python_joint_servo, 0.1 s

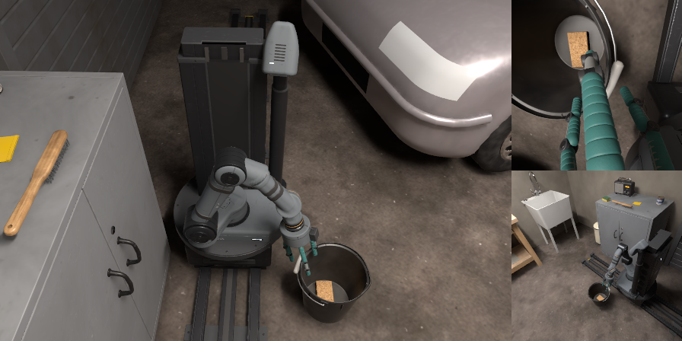R joints 29 -120 15 127 -21 28 56, 221 274 230, 10 24 -96, 64 -76 -13, 81. Torso joints 31. Base. Camera 1006 116 1539, -68 -1 -73, -2 100 0
arm.servo_j([0.504, -2.091, 0.256, 2.224, -0.368, 0.493, 0.981])
arm.gripper.move(0.081)
torso.move(0.031)
base.move(0.000, 0.000, 0.000)

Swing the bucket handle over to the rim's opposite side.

arm.servo_j([0.544, -2.108, 0.383, 2.212, -0.407, 0.357, 1.074])
